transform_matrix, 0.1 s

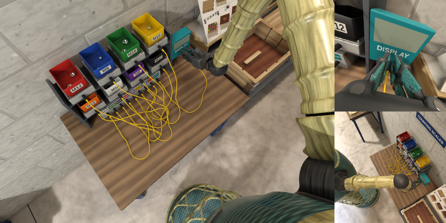R 741 -539 144, 91 -8 -40, -9 -100 0, 13. Camera 306 33 984, 29 -28 -92, -72 -70 -2
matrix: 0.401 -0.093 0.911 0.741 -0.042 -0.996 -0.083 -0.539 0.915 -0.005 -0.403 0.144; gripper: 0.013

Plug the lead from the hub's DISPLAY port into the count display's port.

matrix: 0.347 -0.093 0.933 0.758 -0.034 -0.996 -0.087 -0.541 0.937 -0.002 -0.348 0.145; gripper: 0.000
